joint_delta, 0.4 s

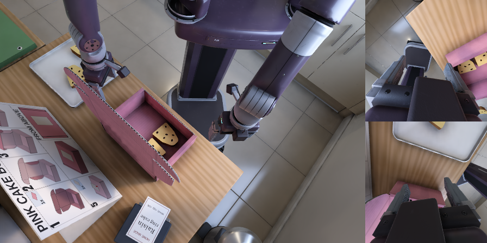R joints 58 30 27 115 4 9 45, 223 -442 112, 0 2 -100, -96 29 0, 84. L joints -35 39 23 87 0 32 35, 410 -61 137, 0 0 -100, 0 -100 0, 94. Torso joints 780. Base. Camera 644 -283 782, -40 12 -91, 5 99 11

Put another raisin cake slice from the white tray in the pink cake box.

R650579474395469547625500 B500500500
